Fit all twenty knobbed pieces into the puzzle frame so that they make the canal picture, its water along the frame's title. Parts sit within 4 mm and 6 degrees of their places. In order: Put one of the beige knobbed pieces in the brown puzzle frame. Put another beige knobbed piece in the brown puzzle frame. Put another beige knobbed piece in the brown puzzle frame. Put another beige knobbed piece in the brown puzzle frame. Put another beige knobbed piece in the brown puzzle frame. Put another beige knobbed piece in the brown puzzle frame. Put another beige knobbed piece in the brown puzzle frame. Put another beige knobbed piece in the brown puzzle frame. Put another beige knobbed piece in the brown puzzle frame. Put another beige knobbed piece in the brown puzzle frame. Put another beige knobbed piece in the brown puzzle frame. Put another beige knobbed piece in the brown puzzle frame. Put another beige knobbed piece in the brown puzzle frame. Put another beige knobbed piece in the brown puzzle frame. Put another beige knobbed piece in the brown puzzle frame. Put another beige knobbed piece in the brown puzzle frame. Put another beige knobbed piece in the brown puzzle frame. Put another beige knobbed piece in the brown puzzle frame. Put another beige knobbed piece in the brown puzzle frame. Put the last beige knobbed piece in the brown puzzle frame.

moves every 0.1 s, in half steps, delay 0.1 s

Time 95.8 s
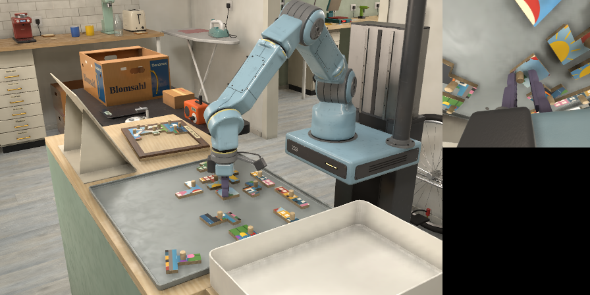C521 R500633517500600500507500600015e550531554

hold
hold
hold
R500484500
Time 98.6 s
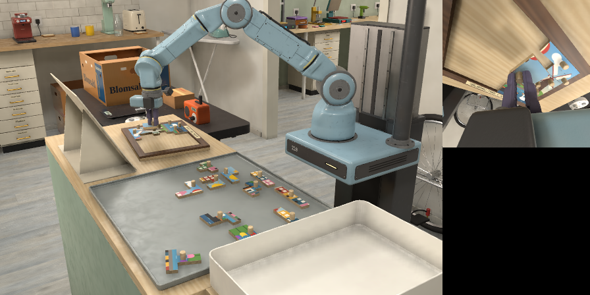C521 R440621629500600500404500527011e511529628

R484530529500480500500
R492526511500490500500
R498522502
R500516500
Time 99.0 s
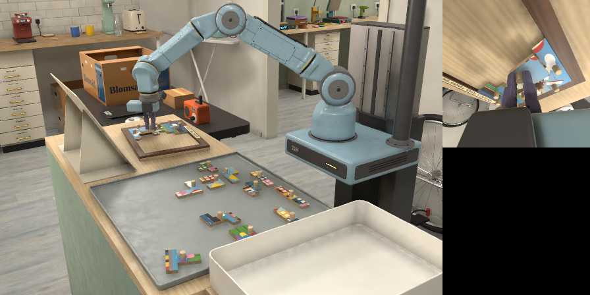C521 R437626635500600500401500514011e508535633

R502510500500500500500
hold
hold
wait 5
R500502500502500498500
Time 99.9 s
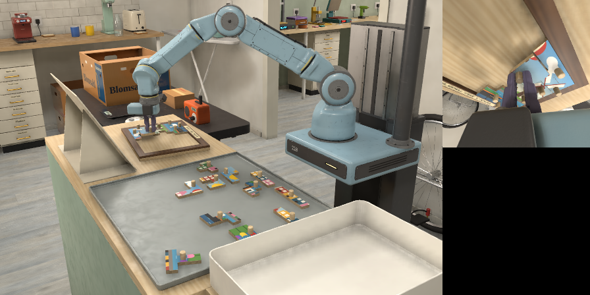C521 R437628635500600500401500514011e507536633

R500504500503500493500
R502506500503500493500
R500506500
R500504498
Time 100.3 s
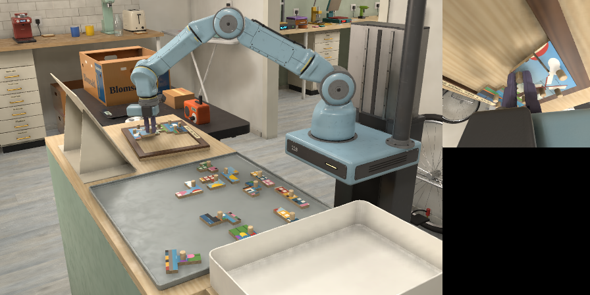C521 R437629635504600502401503514011e506538632

R500504498
hold
R498500500
hold
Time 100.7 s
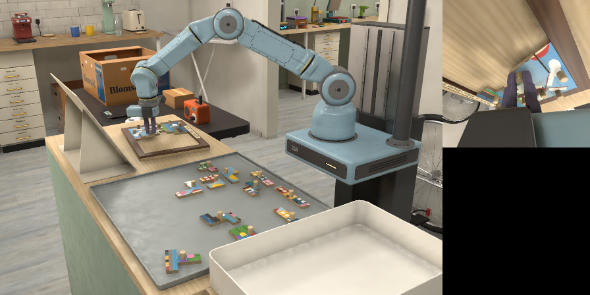C521 R437630635504600502401503514011e506538632

hold
R500502500498500502500
R500506500497500507500
R502508502495500509500
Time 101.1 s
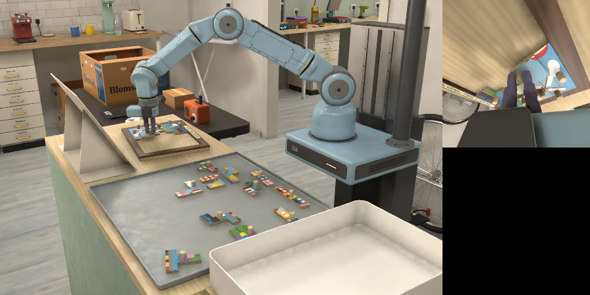C521 R437630635502600501401502514011e506538632

R501508504
R501506504
R500506500
R500502500
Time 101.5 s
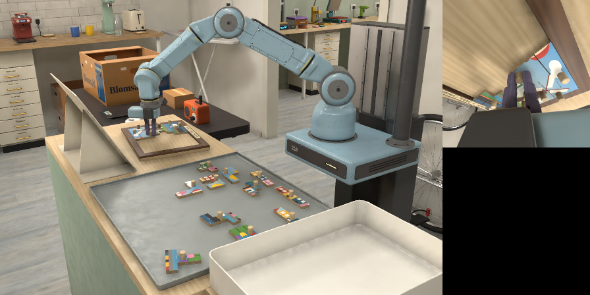C521 R437632635499600499401499514011e506537634

hold
hold
R500500500500500500510
hold
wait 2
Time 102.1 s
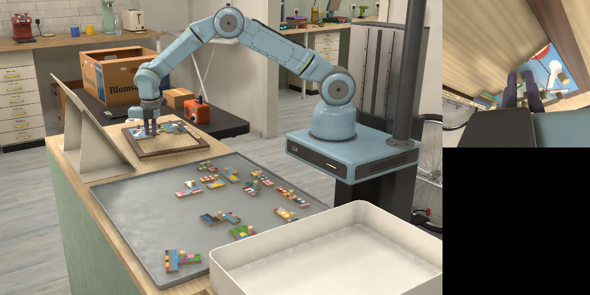C521 R437632635499600499401499514018e506537634

R500492500
R500478500
R503460493500506500500
R509448480500516500500
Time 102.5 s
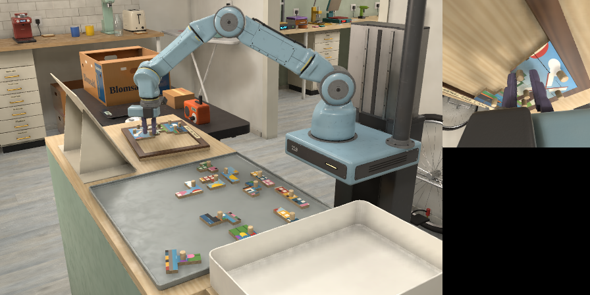C521 R437630635499600499401499514021e507536634

R519450454502530500500
R530468422502544500500
R538484399500554500500
R543494392500560500500
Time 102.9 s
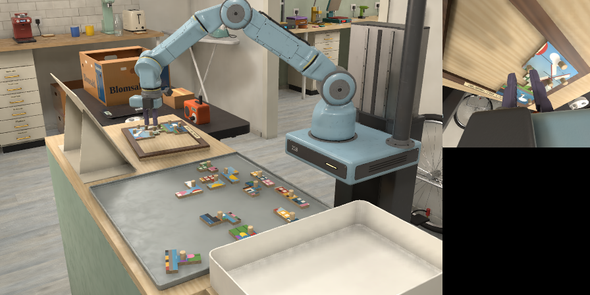C521 R441620625499600500406499535021e512529626

R545498389500564498500
R544500385500564498500
R542500386500564500500
R543500390500564500500
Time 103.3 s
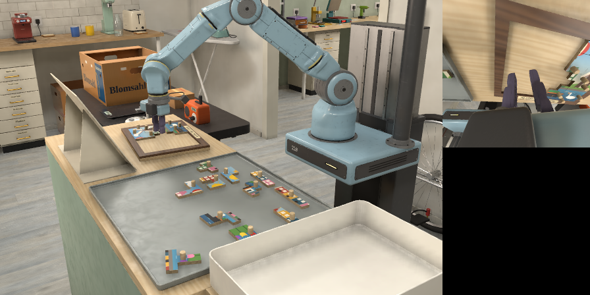C521 R450619601500600500432500574021e518523609

R543500390500564500500
R543500390500562500500
R542500388500562500500
R542500388500564500500
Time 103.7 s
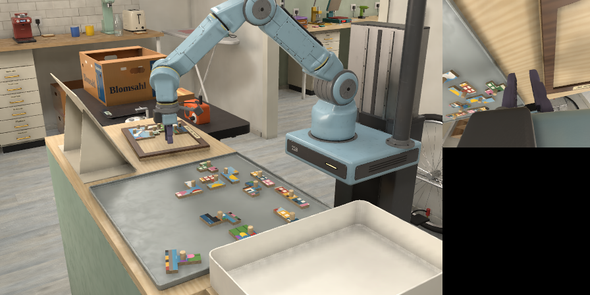C521 R460619577499600500474500596021e525522591

R544500387500564500500
R543500390500562500500
R541504394500562500500e544524422
R538508400500564500500e543528426
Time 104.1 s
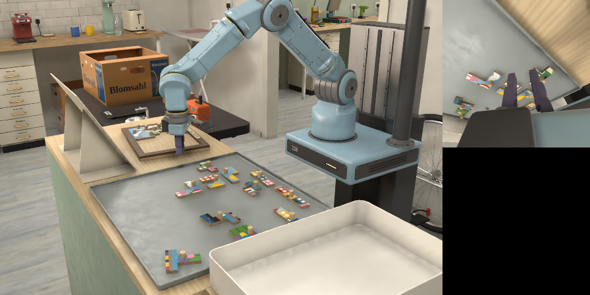C521 R469619553500600500521500598021e534525574

R531516420500564500500e534530438
R523524440498562500500e526532447
R514530461498554500500e516530461
R509530478500542500500
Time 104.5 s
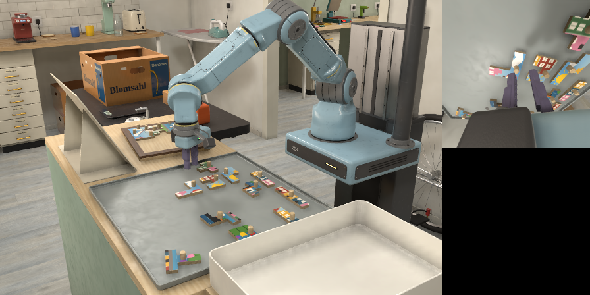C521 R476623534500600500567500574021e543533558

R503524493500526500500
R500516498500512500500
R498508502
hold
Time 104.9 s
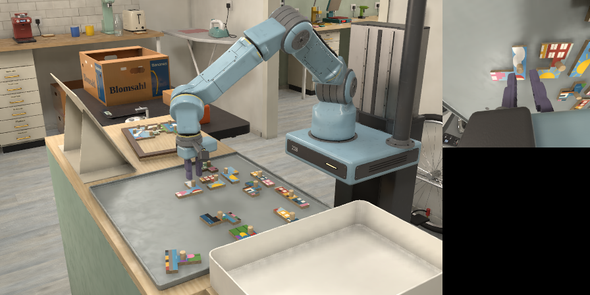C521 R477628532500600500579500562021e543536556

hold
R500500500
hold
R502504500
R502514500
